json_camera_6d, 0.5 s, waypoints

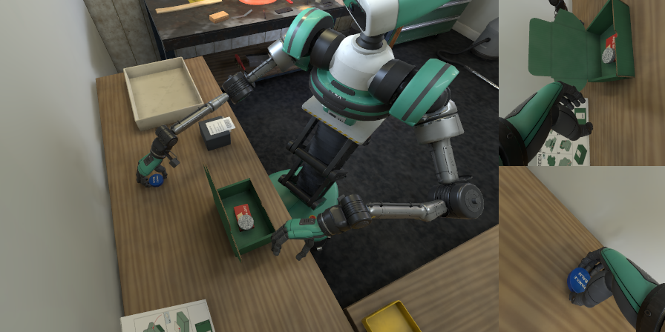R -378 58 979, -3 55 83, -84 43 -32, 52, tips 15 10 125, 21 77 126, 4 78 125, -12 75 122, -27 81 109. L 112 240 684, -25 89 37, 91 35 -24, 44, tips 15 -18 124, 21 -76 125, 4 -76 125, -13 -77 121, -27 -79 109. Base. Camera 867, 3 -56 -83
{"right": {"position": [-0.378, 0.058, 0.979], "rotation": [0.534, 0.714, -0.453, -0.845, 0.430, -0.319], "gripper": 0.052, "thumb": [0.015, 0.010, 0.125], "index": [0.021, 0.077, 0.126], "middle": [0.004, 0.078, 0.125], "ring": [-0.012, 0.075, 0.122], "little": [-0.027, 0.081, 0.109]}, "left": {"position": [0.112, 0.240, 0.684], "rotation": [0.340, -0.277, 0.898, 0.907, 0.350, -0.235], "gripper": 0.044, "thumb": [0.015, -0.018, 0.124], "index": [0.021, -0.076, 0.125], "middle": [0.004, -0.076, 0.125], "ring": [-0.013, -0.077, 0.121], "little": [-0.027, -0.079, 0.109]}, "base": [0.000, 0.000, 0.000]}

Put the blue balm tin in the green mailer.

{"right": {"position": [-0.377, 0.049, 0.966], "rotation": [0.534, 0.714, -0.453, -0.845, 0.430, -0.318], "gripper": 0.034, "thumb": [0.016, 0.033, 0.122], "index": [0.020, 0.067, 0.123], "middle": [0.004, 0.072, 0.124], "ring": [-0.012, 0.073, 0.122], "little": [-0.027, 0.075, 0.109]}, "left": {"position": [0.112, 0.240, 0.683], "rotation": [0.340, -0.277, 0.898, 0.907, 0.350, -0.235], "gripper": 0.044, "thumb": [0.015, -0.017, 0.124], "index": [0.021, -0.076, 0.125], "middle": [0.004, -0.075, 0.125], "ring": [-0.013, -0.077, 0.121], "little": [-0.027, -0.079, 0.109]}, "base": [0.000, 0.000, 0.000]}
